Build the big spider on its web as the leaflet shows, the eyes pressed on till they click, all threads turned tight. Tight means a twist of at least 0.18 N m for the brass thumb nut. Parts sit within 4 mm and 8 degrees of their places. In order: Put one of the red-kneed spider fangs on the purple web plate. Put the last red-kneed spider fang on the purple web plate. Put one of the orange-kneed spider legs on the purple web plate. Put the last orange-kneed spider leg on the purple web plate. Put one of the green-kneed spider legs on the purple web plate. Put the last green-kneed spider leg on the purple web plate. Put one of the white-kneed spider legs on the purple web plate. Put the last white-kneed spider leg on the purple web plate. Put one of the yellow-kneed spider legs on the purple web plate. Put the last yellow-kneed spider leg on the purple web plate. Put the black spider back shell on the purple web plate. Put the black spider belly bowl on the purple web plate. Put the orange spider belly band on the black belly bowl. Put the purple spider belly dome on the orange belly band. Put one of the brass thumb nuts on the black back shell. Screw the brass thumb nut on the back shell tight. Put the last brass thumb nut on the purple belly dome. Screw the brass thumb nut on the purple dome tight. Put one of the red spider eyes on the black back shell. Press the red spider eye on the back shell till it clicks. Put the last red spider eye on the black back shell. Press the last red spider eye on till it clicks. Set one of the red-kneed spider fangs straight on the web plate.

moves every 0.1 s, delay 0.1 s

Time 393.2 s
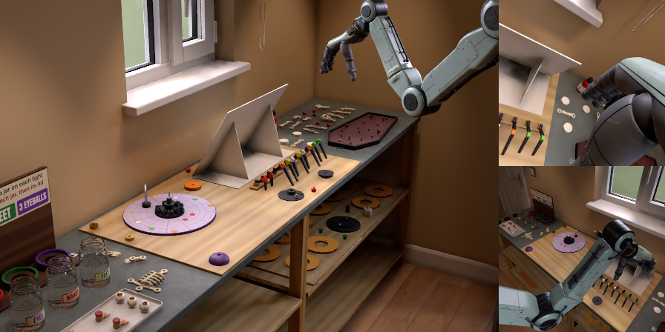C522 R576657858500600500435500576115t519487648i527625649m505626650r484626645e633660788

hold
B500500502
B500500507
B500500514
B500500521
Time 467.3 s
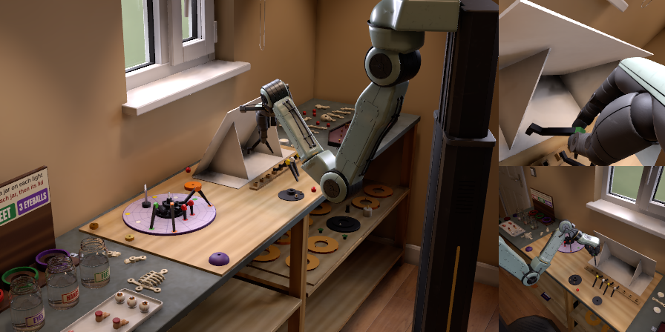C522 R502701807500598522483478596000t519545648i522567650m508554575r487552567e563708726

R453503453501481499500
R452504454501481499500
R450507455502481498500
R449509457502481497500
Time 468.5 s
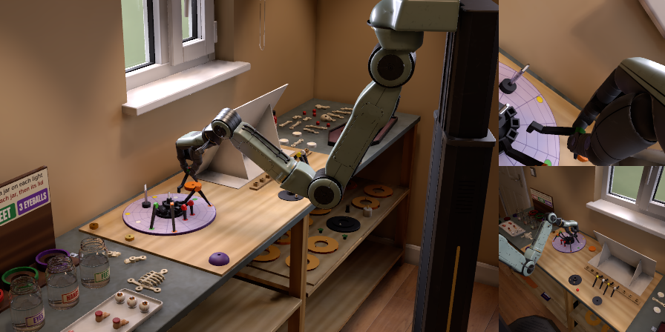C522 R449713767493596527425477562000t520545648i522567650m508554575r487552567e551705716

hold
hold
R501505501
R501509500499500500500
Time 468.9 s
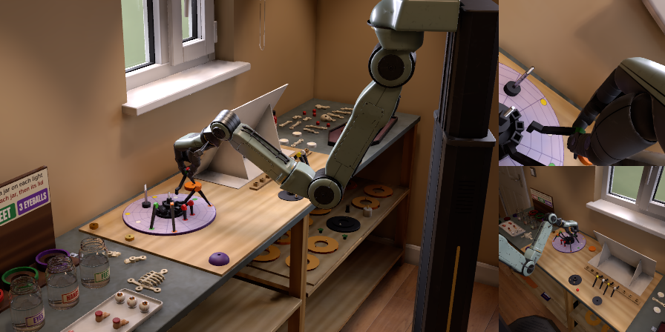C522 R449714767492596527425477561000t520545648i522567650m508554575r487552567e552705716

R501510500
R500509500499499499500
R500508500
R500506500500500500500
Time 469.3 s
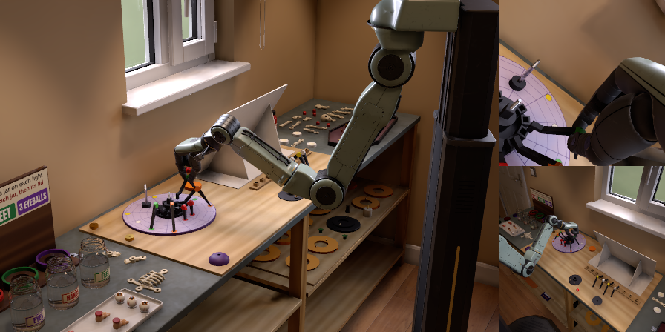C522 R449718767493596525424478561000t520545648i522567650m508554575r487552567e553706716

R501504500
R501503499
hold
R501501498
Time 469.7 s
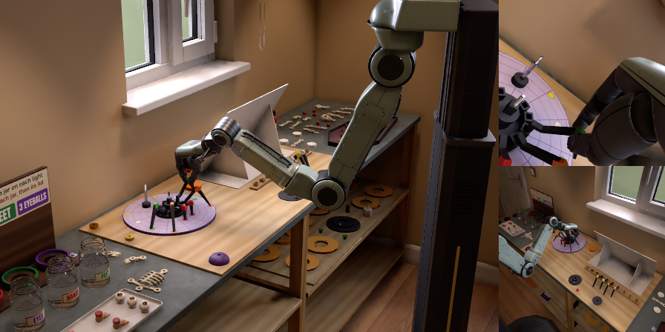C522 R449719767493596526424478561000t520545648i522567650m508554575r487552567e554706716

R501500498
R501500498
R500500498
R499500497
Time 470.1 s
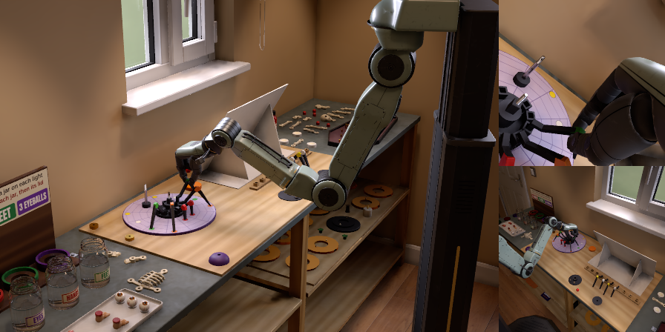C522 R449719766493596526424478561000t520545648i522567650m508554575r487552567e555706716

R498500498
R498501500499500500500
R498504505493500499500
R498507510487500498500
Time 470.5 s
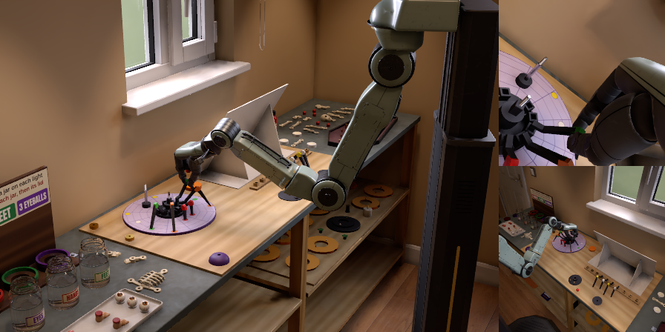C522 R449720766493597522424481562000t520545648i522567650m508554575r487552567e553706717

R498508513484499497500
R498508512485499498500
R499507507491500499500
R500505502t501509497
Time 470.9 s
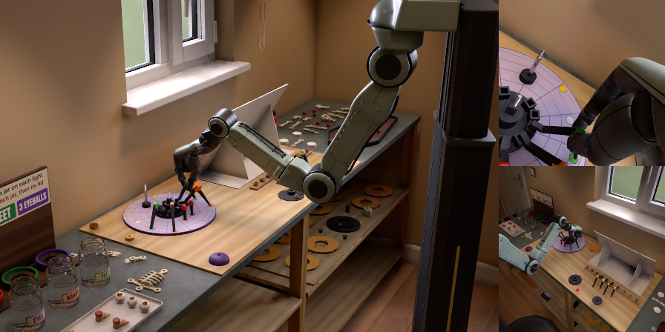C522 R448724770496600502423496564000t520545648i522567650m508554575r487552567e549703723

hold
hold
hold
R500501500t501507498i501493498
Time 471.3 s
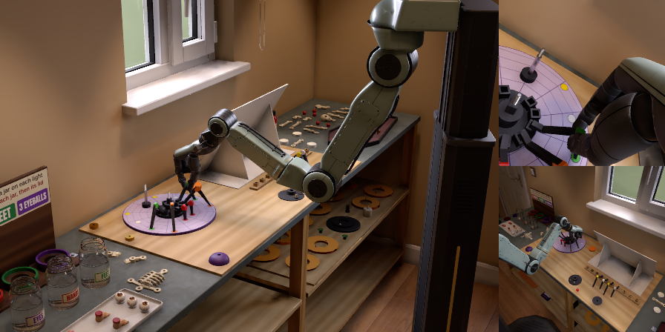C522 R448724770496600502423496564000t520545648i522567650m508554575r487552567e549703723

R500501500t500502499i500498499
Rt500499500i500501500
R500500500
Rt500499500i500501500
R500499500t500499500
R500497500t500497500i499503500
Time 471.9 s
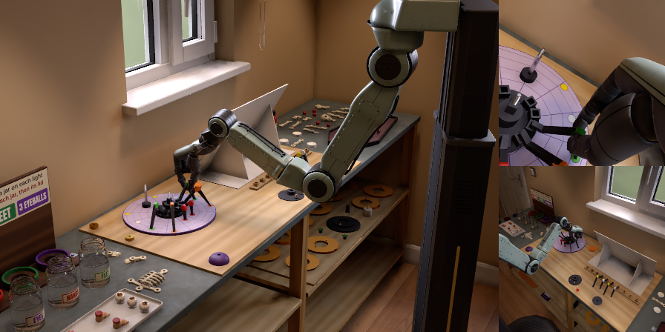C522 R448724770496600502423496564000t519543648i522569650m508554575r487552567e549703723

R500494500t500494500i499507500m500499503r500498503
R500488500i499506500m500499505r500497507
R500485500m500499509r500497508
R500490500i500502500m500501506r500498507
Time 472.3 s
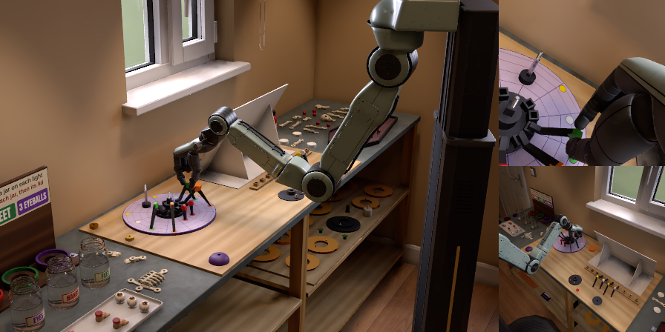C522 R448721770496600502423496564007t519538648i521575650m508553579r487549572e547702724

R499496500m500500503r500500505
Rm500500503
R500500500r500500502
hold
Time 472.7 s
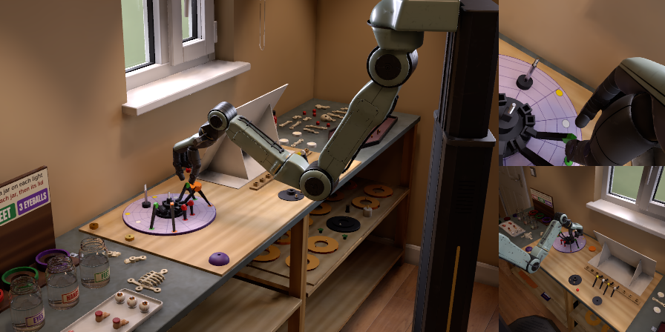C522 R448719770496600502423496564008t519537648i521576650m508552586r487549579e547702724

R500497500m499500503e500497501
R500490500e500491501
R500483500m500500503e500484500
R500478500e500480501
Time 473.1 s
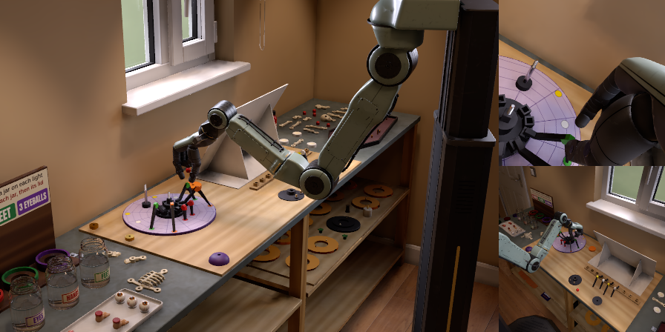C522 R448716770496600502423496564008t519537648i521576650m508552588r487548579e547698724

R500474500e498478501
R500476500e499479501
R500480500e500480500
R500482500e501480500
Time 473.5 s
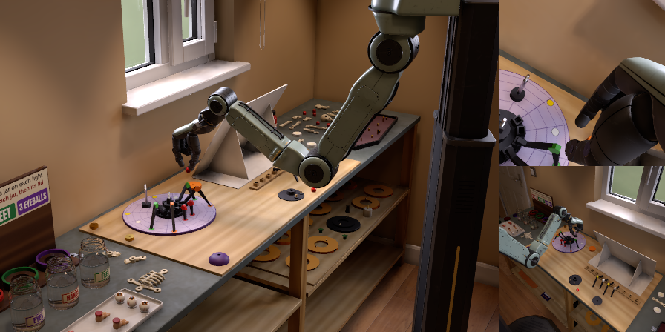C522 R448705770496600502423496564008t519537648i521576650m508552590r487548579e546689724

R500481500e501480500
R500480500e500480500
R500479500e500480501
R500480500e500480500
